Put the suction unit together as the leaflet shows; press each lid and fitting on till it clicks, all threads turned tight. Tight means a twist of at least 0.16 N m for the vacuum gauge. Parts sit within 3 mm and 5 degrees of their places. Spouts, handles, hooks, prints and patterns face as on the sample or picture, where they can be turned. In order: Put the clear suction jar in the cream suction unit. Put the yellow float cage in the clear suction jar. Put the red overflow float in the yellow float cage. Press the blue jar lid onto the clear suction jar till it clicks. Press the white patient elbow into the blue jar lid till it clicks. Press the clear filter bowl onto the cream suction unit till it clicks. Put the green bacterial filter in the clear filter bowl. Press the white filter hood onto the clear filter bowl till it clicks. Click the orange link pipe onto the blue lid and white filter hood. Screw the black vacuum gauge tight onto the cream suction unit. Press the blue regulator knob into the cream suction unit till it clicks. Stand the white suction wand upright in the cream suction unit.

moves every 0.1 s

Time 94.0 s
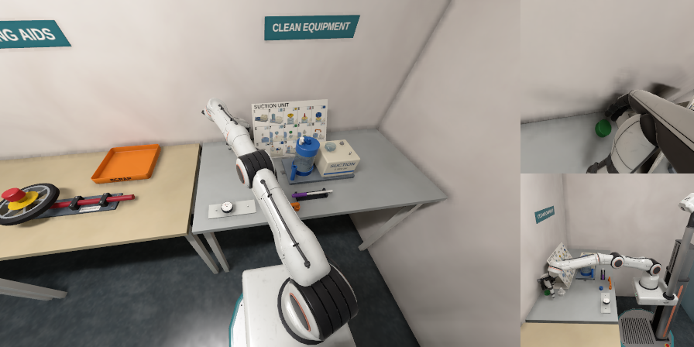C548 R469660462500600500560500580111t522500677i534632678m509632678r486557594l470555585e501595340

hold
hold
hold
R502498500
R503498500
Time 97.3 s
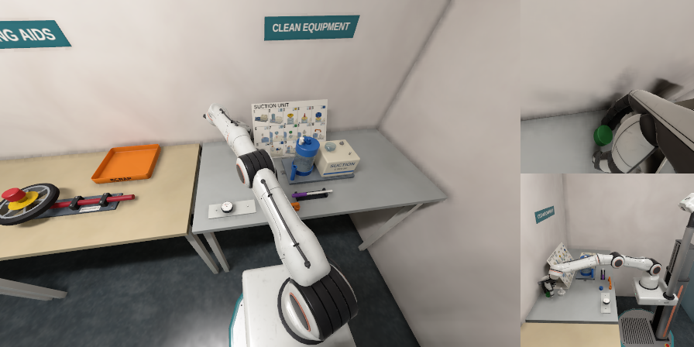C548 R470666463500600501560499580055t521525677i534602678m509602678r486557594l470555585e501595340

Rt500505500i500495500m500495500
Rt500505500i500495500m500495500
Rt500505500i500495500m500495500
Rt500505500i500495500m500495500
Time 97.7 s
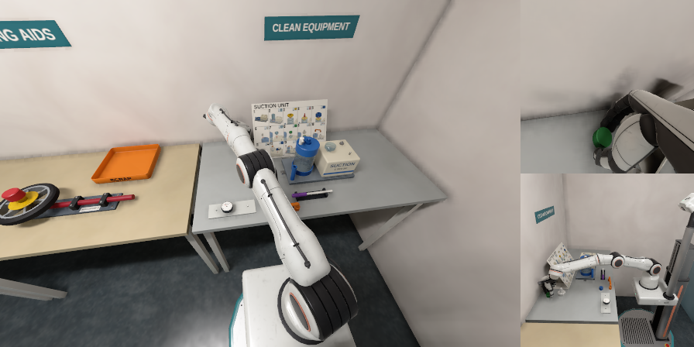C548 R470666463500600501560499580043t522531677i534596678m509595678r486557594l470555585e501595340

Rt500505500i500495500m500495500
Rt500505500i500495500m500495500
Rt500503499i500499499m500499499
Rt500508499i499497499m500498499r500500498l500500498
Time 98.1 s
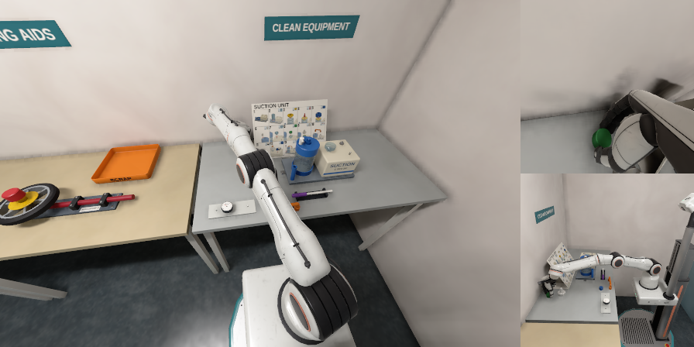C548 R470666463500600501560499580038t521533677i534592678m509592678r486557594l470555585e501595340

Rt501513497i499495498m500496498r500500496l501500496
Rt501513497m499494498r500500496
Rt501513497i499492498m499493497r500500496l501501496
Rm500493498r500500496l501501496
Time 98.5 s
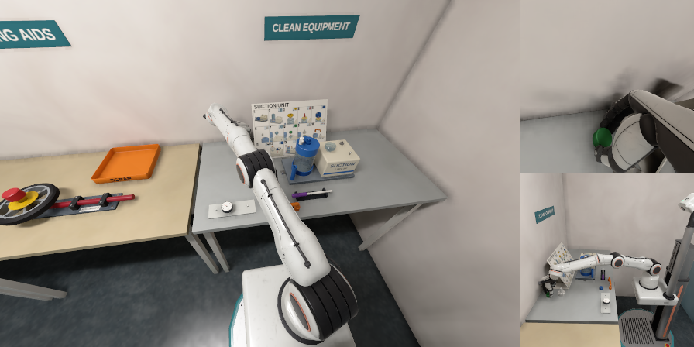C548 R470666463500600501560499580036t521535676i534593678m509592677r486557589l470556580e501595340

Rm500493498r500500496
Rr500501496l500501497
Rr500501496l500501497
hold
